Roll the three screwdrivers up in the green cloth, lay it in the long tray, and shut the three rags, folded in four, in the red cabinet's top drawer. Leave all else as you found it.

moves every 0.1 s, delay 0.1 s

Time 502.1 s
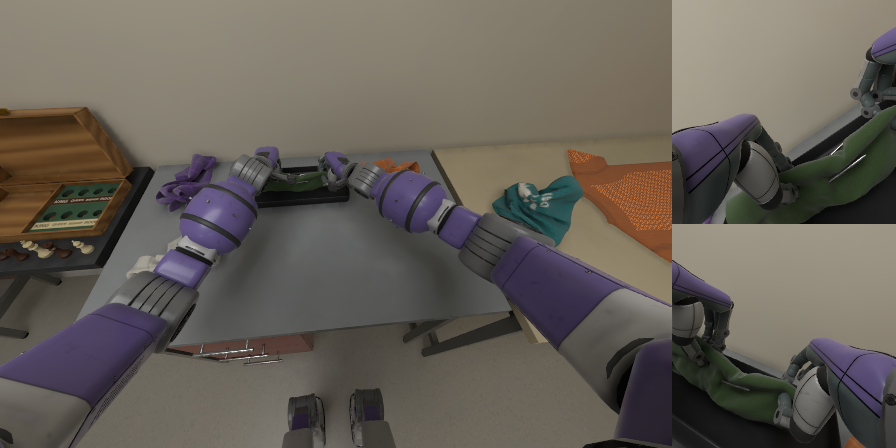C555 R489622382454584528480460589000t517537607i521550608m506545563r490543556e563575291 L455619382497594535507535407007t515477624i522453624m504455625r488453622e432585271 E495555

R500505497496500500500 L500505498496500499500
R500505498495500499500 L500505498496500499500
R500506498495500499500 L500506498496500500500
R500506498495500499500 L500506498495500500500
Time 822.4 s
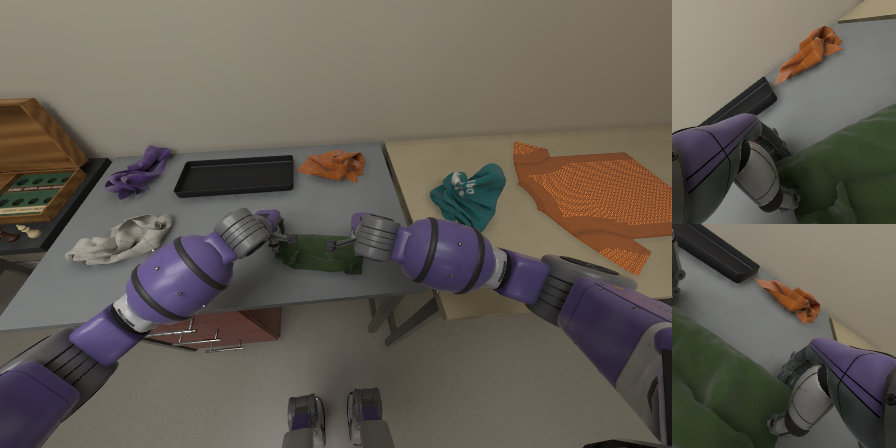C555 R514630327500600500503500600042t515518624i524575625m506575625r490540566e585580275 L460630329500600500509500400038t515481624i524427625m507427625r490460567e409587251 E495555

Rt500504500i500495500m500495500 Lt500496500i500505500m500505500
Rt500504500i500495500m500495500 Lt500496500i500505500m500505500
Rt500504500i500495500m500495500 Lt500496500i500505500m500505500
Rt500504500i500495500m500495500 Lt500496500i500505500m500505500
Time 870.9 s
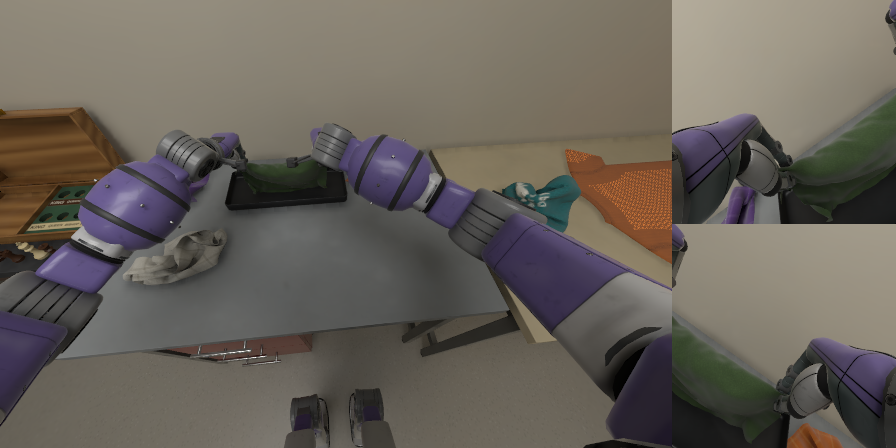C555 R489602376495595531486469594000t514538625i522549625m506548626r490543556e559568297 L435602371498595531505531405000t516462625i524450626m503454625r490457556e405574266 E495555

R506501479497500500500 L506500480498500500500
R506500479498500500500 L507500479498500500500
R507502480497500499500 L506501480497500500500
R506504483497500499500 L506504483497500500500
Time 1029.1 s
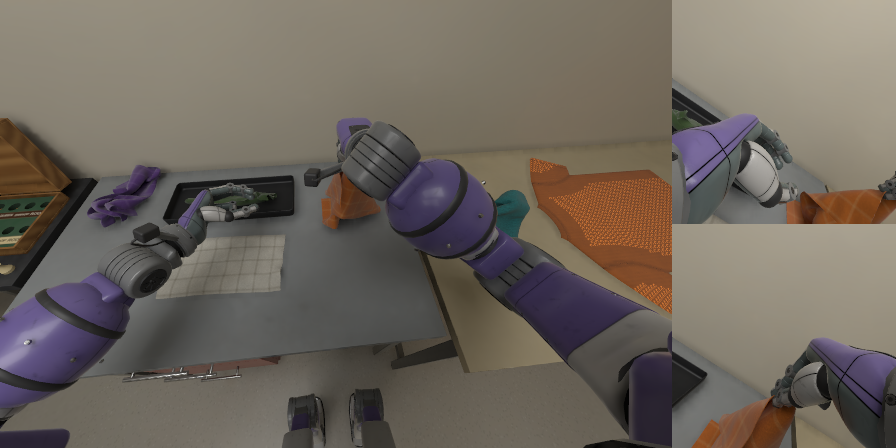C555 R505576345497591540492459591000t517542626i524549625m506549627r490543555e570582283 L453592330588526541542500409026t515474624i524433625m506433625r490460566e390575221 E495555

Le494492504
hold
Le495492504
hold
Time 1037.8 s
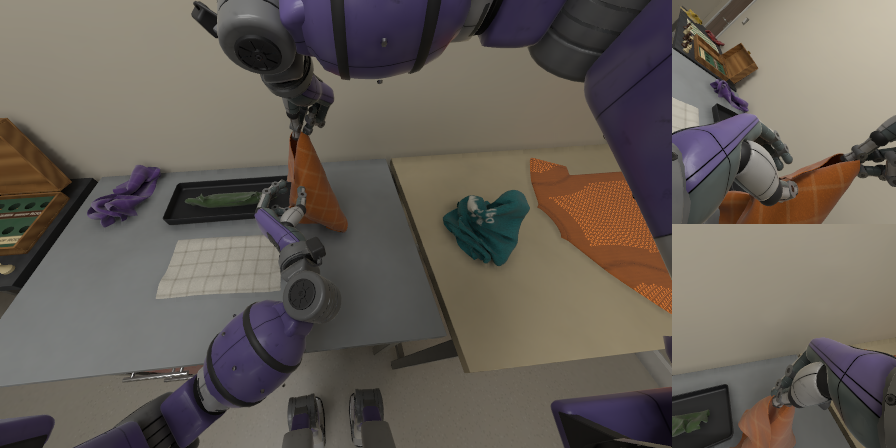C555 R482561347476596511559505581000t517543626i524550626m506548627r490543555e553507307 L477582329522506597598500478022t515472625i524434625m506434626r490460567e438603232 E495555

L500500508
L499500508
L499501507
L500501507
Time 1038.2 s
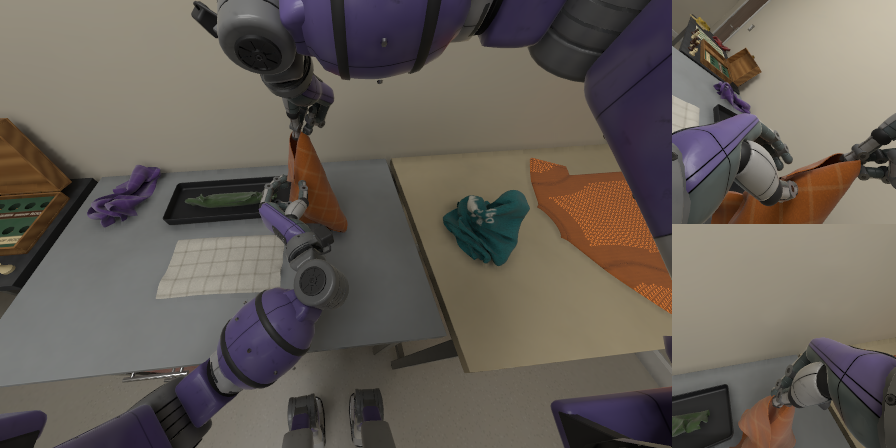C555 R482561347476596511559505581000t517543626i524550626m506548627r490543555e553507307 L477582333518505598598500482022t515472625i524434625m506434626r490460567e440603237 E495555

L499500506
L499500505
L499500503
L499500502
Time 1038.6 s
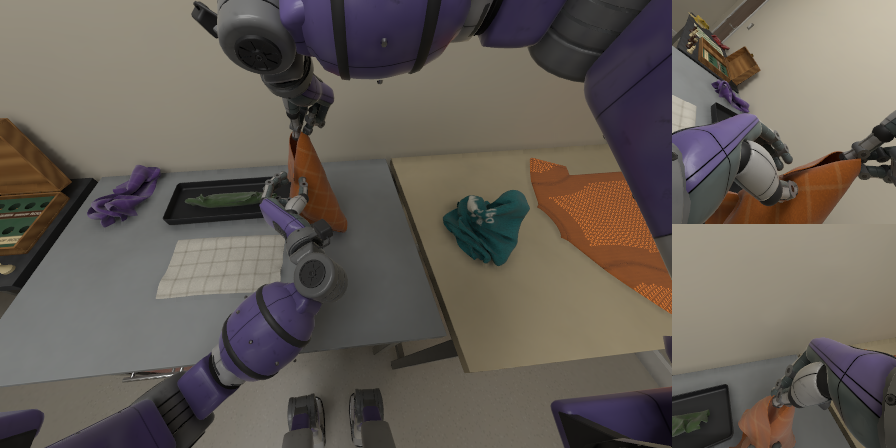C555 R482561347476596511559506581000t517543626i524550626m506548627r490543555e553507307 L477582336518505598598500482022t515472625i524434625m506434626r490460567e440603238 E495555

hold
hold
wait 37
L500500501t500497500i500501501m500503500
L500500502t500494500i500504501m500506500
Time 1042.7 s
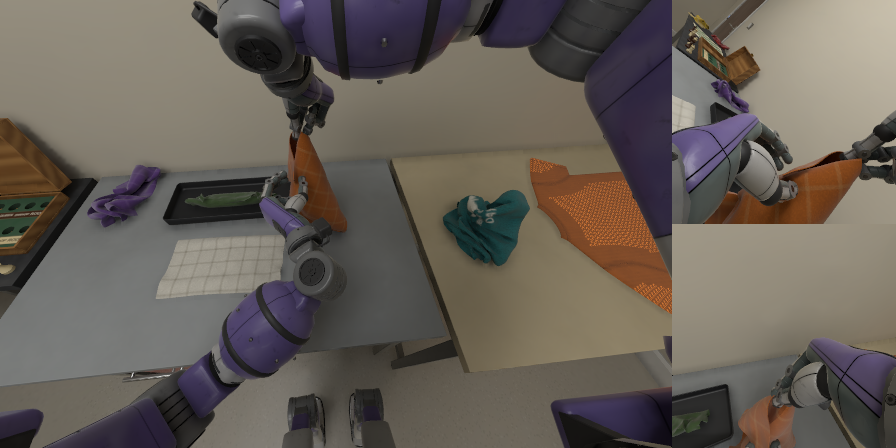C555 R482561347476596511559506581000t517543626i524550626m506548627r490543555e553507307 L477582336518505598598500482022t515472625i524434625m506434626r490460567e440603239 E495555

L500499502t500494500i500505500
L501499502t500495500i500507500m500506500
L501499502t500495500i500507500m500506500
L500500502t500495500i500506500m500506500
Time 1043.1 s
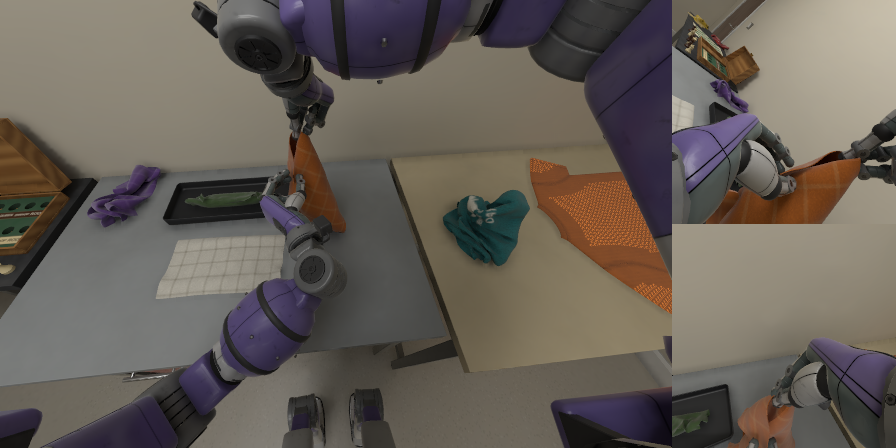C555 R482561347476596511559506581000t517543626i524550626m506548627r490543555e553507307 L477582337518505598598500482009t515465625i524440626m506442626r490460567e441603239 E495555

Lt500495499i500507499m500506499
Lt500495499i500507499m500506499
Lt500495500i500506500m500506500
Li499506499m500506500
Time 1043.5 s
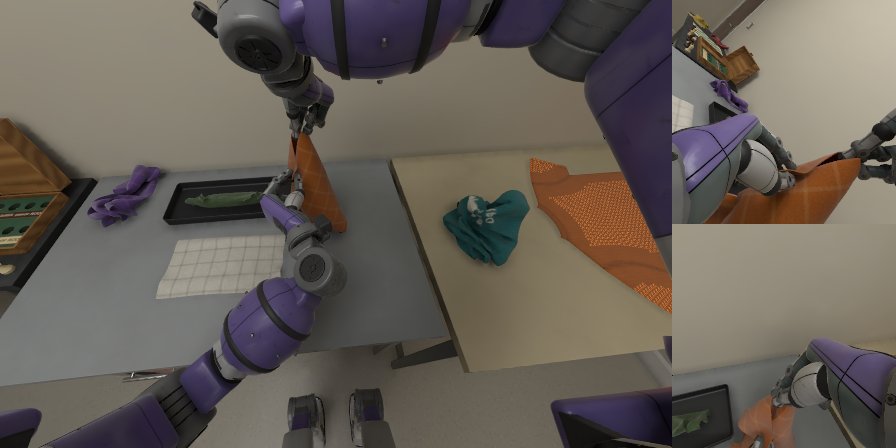C555 R482561347476596511559506581000t517543626i524550626m506548627r490543555e553507307 L477582337518505598598500482000t515462625i525447626m506448626r490460567e441603240 E495555

Lm500503499
Lt501485495i497508497m499508496r500500498
Lt503474489i496512495m498513492r500500497
Lt504467485i495516493m498517490r500500497
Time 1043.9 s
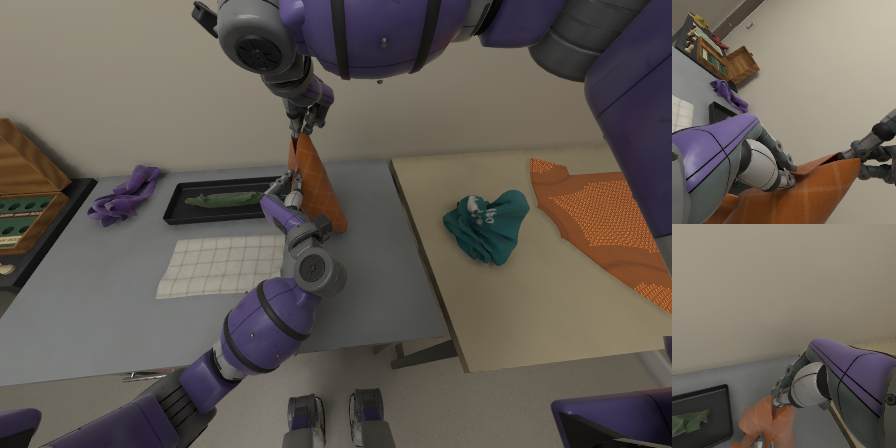C555 R482561347476596511559506581000t517543626i524550626m506548627r490543555e553507307 L477582337518505598598500482000t514461626i524450626m507449627r490460565e441603240 E495555

Lr500500497
Lr500500497
Lm499515491r500500497
Lr500500497
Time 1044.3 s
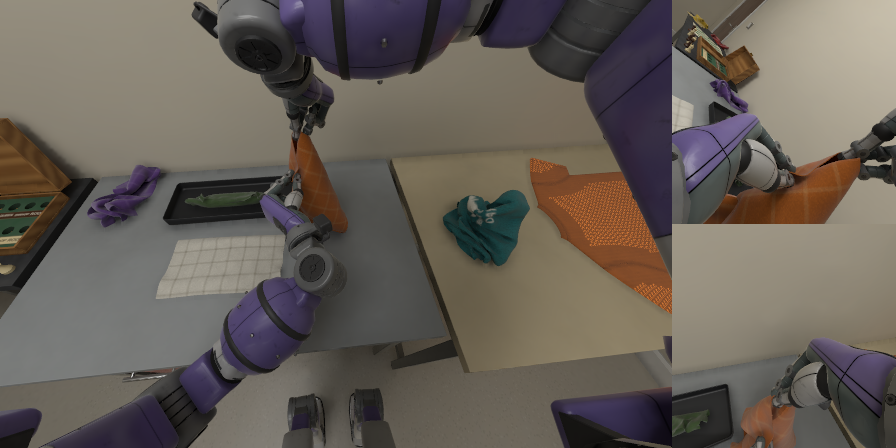C555 R482561347476596511559506581000t517543626i524550626m506548627r490543555e553507307 L477582337518505598598500482000t514461625i522450626m505451626r490460561e441603240 E495555

Lr500499497
Lr500499497
L501499500
R503495500 L503495500r500499498
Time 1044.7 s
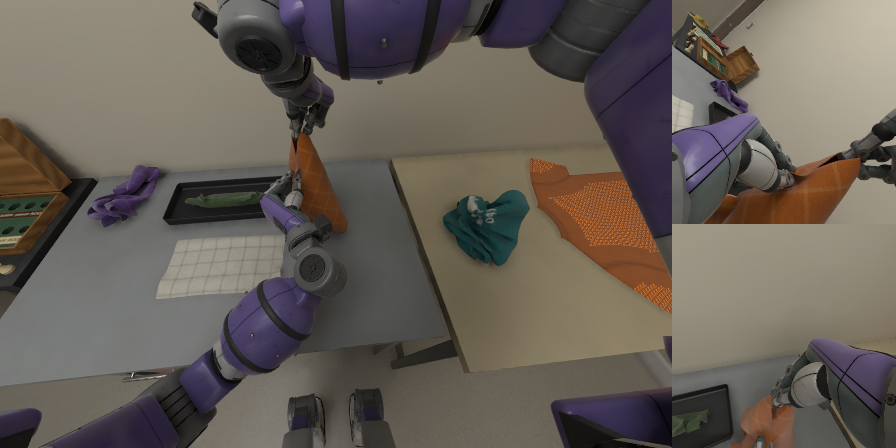C555 R482561347476596511559506581000t517543626i524550626m506548627r490543555e553507307 L477582337518505598598500482000t514461625i522450626m506451626r490459558e441603240 E495555

R506489501 L505489500
R508482501 L508483501r500499499
R510479501 L511479501r500499499e511499512
R512477501 L512477501t505469485e513498514
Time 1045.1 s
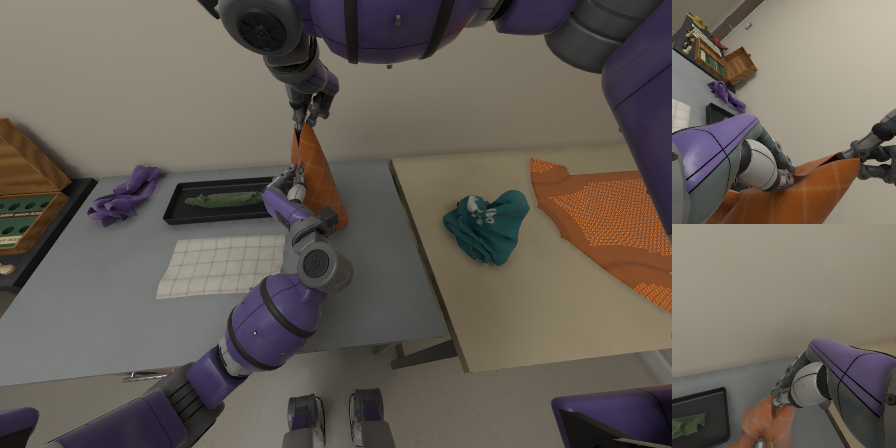C555 R485556347476596511558505581000t517543626i524550626m506548627r490543555e555506306 L479576338518505598598500482000t513460625i522451625m506451626r490458556e443603241 E495555

R512477502 L512477501e515498513
R512476502 L512477501e516497512
R511478501 L511479501
R509481501 L509482501
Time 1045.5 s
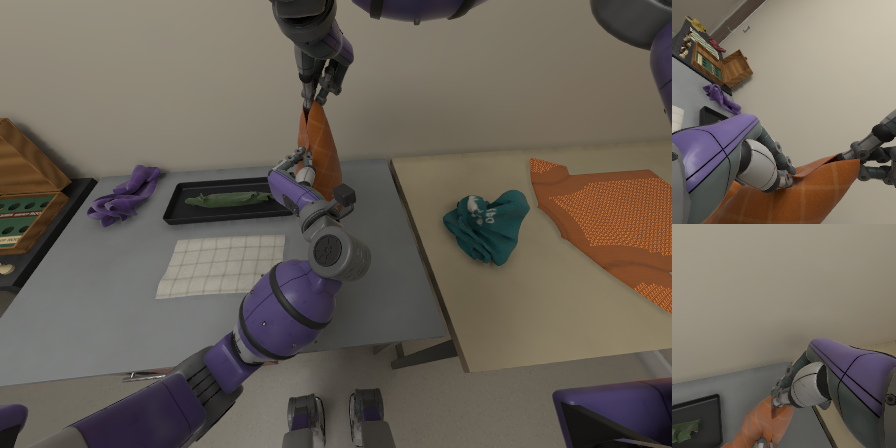C555 R490546348476596511558505581000t517543626i524550626m506548627r490543555e560501304 L484566338517505598598499483000t512460625i522453625m506451626r490457555e449602247 E495555

R507486501 L506486501500500501500
R504492501 L504492501
hold
hold
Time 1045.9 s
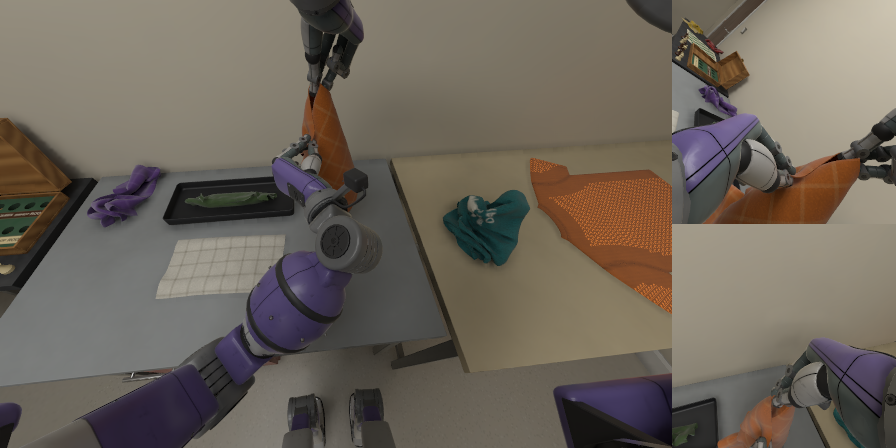C555 R492541348476596511558506581000t517543626i524550626m506548627r490543555e562499303 L487562338517505598598500482000t512460625i522452625m506451626r490457555e454601250 E495555

hold
hold
hold
L502498499
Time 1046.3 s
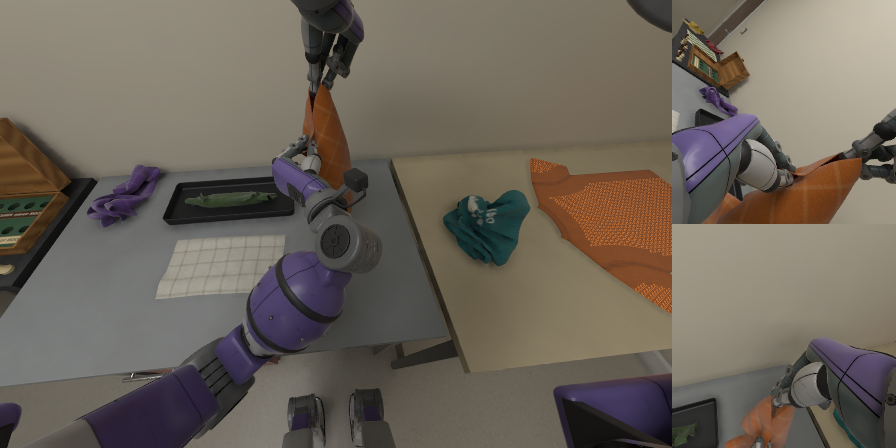C555 R492541348476596511559506581000t517543626i524550626m506548627r490543555e562499303 L487562338517506598598500483000t513459625i522450626m506451626r490457555e454601249 E495555

hold
hold
hold
L500500501499500500500
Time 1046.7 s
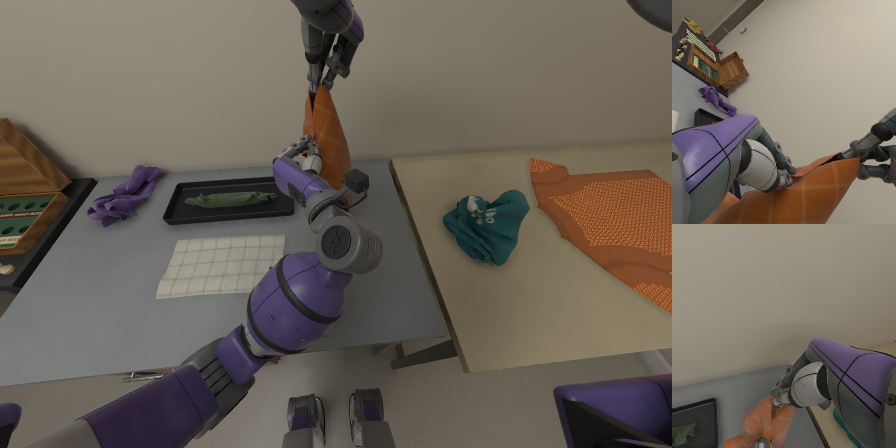C555 R492541348476596511559505581000t517543626i524550626m506548627r490543555e562499303 L487562338517505598599500483000t512459624i522451625m506450626r490457555e454601250 E495555

hold
hold
hold
Rt502532486i494485493m498486491
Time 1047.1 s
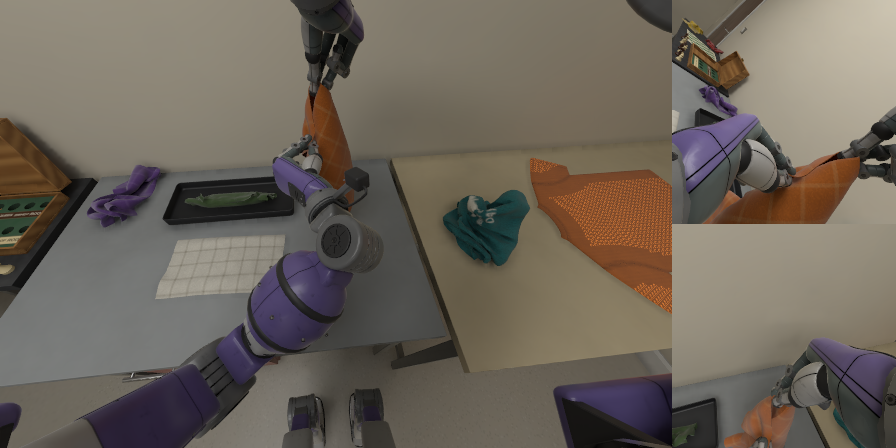C555 R492541348476596511559506581000t517543626i524550626m506548627r490543555e562499303 L487562338517506598598500483000t512459624i522453625m506450627r490457555e454601250 E495555

Rt500519492i497493496m499494494r500499503
Rt497494500i498506500m500511500r500498507
Rt497484499i497516500m500517499r500499507
Rt498481499i499515500m501518500r500499506
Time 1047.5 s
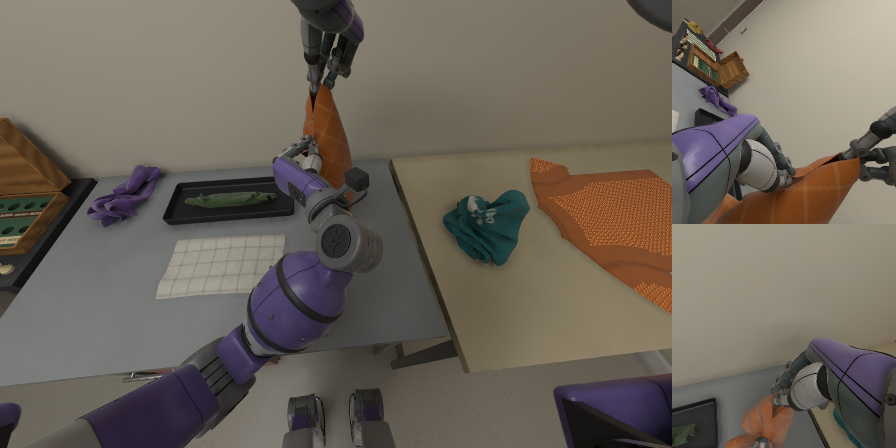C555 R492541348476596511559506581000t516542625i525554626m506554625r490541560e562499303 L487562338517506598598500483000t511459624i522454624m506449627r490457555e454601250 E495555

Rt499486499i499513500r500499505
Rt500495500i499505500m500504500r500499503
Rt500499500
hold
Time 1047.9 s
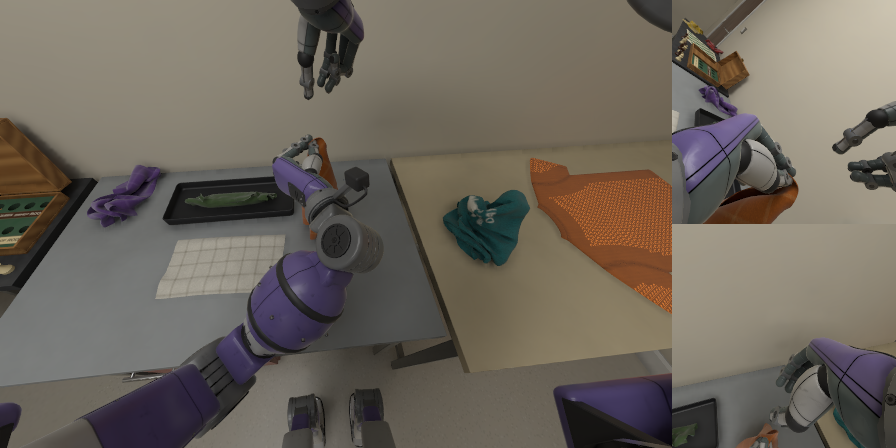C555 R492541348476596511559506581028t515526624i523568625m507568625r490540566e562499303 L487562338517506598598500483000t512459624i522454624m506449627r490457555e454601250 E495555

Rm500499500
hold
hold
hold
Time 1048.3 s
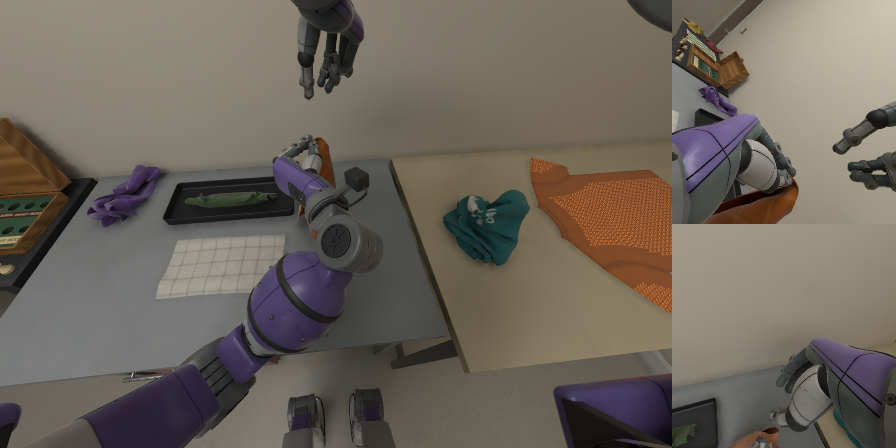C555 R492541348476596511559506581027t515526624i523568625m506567625r490540566e562499303 L487562338517506598598500483000t512459624i522454624m506449627r490457555e454601250 E495555

hold
R505493503
R511485506
R517482507
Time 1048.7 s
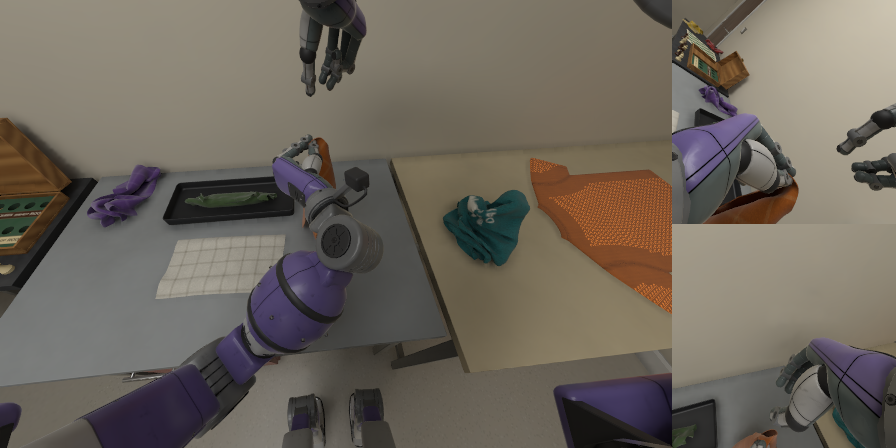C555 R494539349476596511559505581026t515526624i523568625m506567625r490540566e563498303 L487562338517506598598500483000t512459624i522454624m506449627r490457555e454601250 E495555

R521484507500500501500e517494493 L500499500500501501500
R524492505502498504500e527498491 L498498500500504506500
R527499503503496507500 L497495500499507512500
R530505501503495509500 L496492500499509515500
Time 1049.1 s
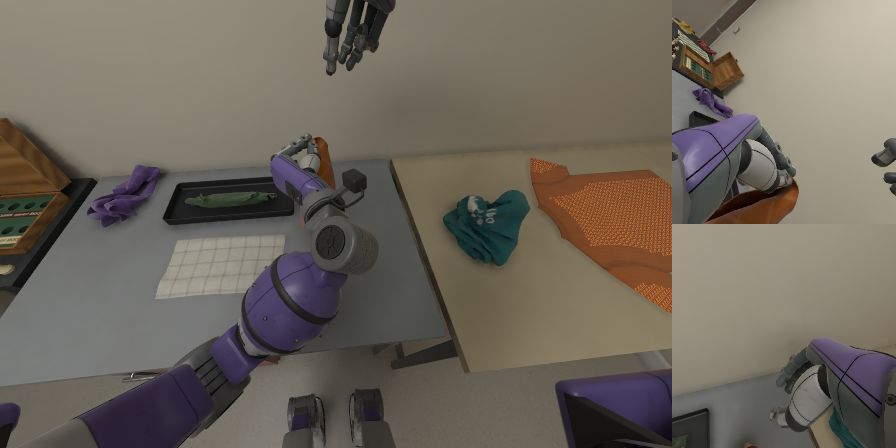C555 R503534351472595512557506582026t515526624i523568625m506567625r490540566e571496300 L486561338521507598598506479000t512459624i522454624m506449627r490457555e452600250 E495555

R531506501503495510500 L495488500499509515500e470494506
R530509501503495509500 L495488500499509515500
R527509500504495509500 L495487500499510515500
R524510499504495509500 L496488500499510515500
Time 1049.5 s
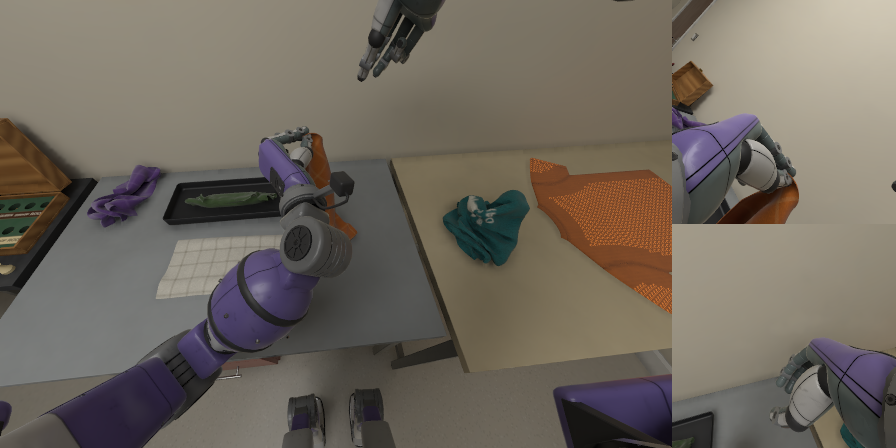C555 R515537352458590514549509586026t515526624i523568625m506567625r490540566e589503294 L485557338531514594590526466000t511458624i522454624m506449627r490457555e441599252 E495555

R520510498503495509500 L497488500499509515500
R518511498503495509500 L498488500499509515500
R517512497503495510500 L499488501499509515500e473486512
R516513495503495510500 L500489501499509515500
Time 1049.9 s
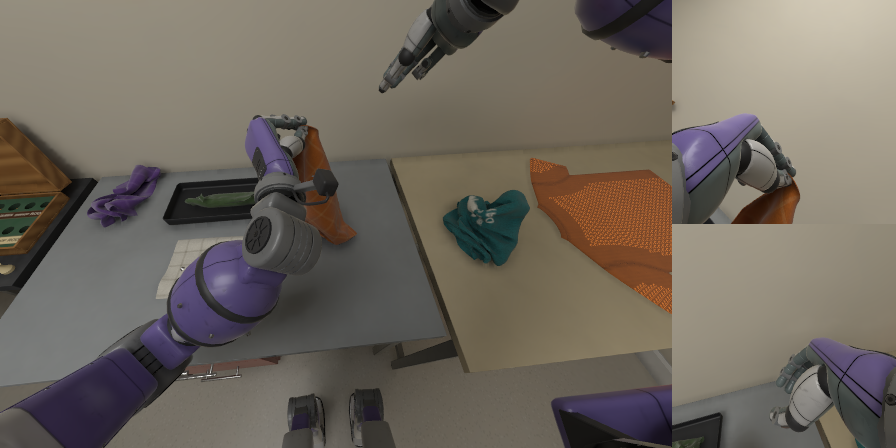C555 R523541351446582515541511590026t515526624i523568625m506567625r490540566e602512285 L484552338540524589577545454000t511458624i522454624m506449627r490457555e430595255 E495555

R515514494503495509500 L500489500499509515500
R515515493504495509500 L499489500499510515500
R514516492504495510500 L500489500499510515500
R512517491503495510500 L500489500499509515500
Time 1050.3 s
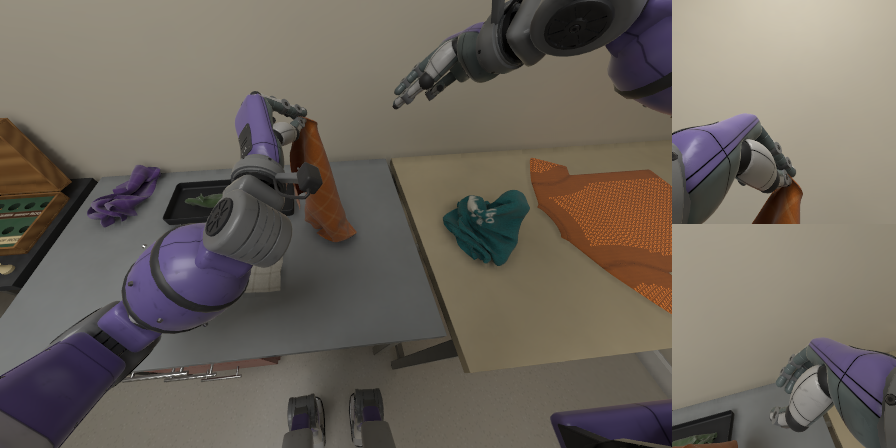C555 R529547348434573515533511594026t515526624i523568625m506567625r490540566e612520275 L484548338545535582558559444000t511458624i522454624m506449627r490457555e419588260 E495555

R511517492503495509500 L500489501499509514500e476475513
R509518491503495509500 L500488501499510515500e475472513
R507517491503495509500 L501489500499509515500e478472511
R505517491503495510500 L501489500499509515500e480471510
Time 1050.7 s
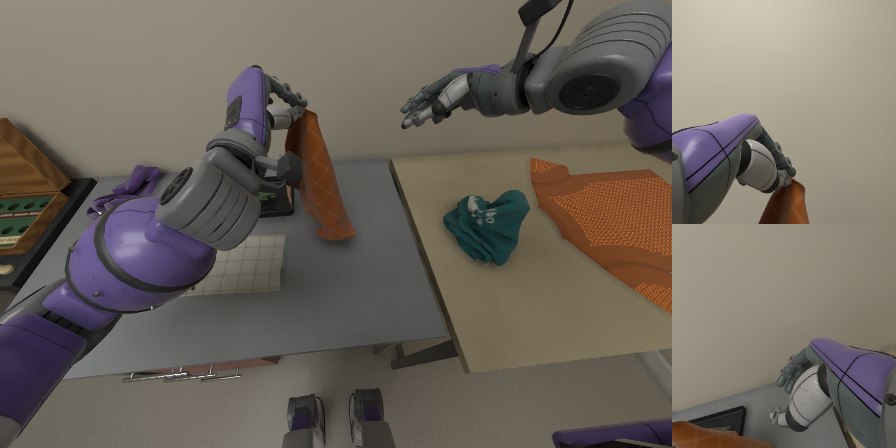C555 R532554344423563513525510596026t515526624i523568625m506567625r490540566e619525264 L485543338547546576536568436000t511458624i522454624m506449627r490457555e409578265 E495555

R503517492504495510500 L501489501499510515500e482471509
R501519492503495509500 L501490502498510515500e484472509
R500519491503495509500 L502489502499509515500e485470509
R500520491503495509500 L502489501499509515500e487469508
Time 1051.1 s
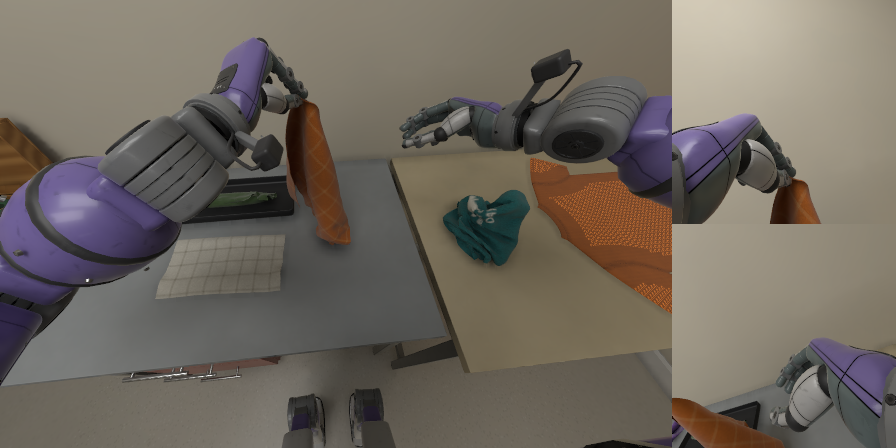C555 R533561340415551509516508598026t515526624i523568625m506567625r490540566e621529258 L485539338545557568511572432000t511459624i522454624m506449627r490457555e402566269 E495555

R499519491504495509500 L502490500499509515500
R498518492503496508500 L502491500499509513500
R498515494502497507500e499499503 L503492501499508511500e495487503
R497515494502496507500e498493507 L502492501499507511500e495478506
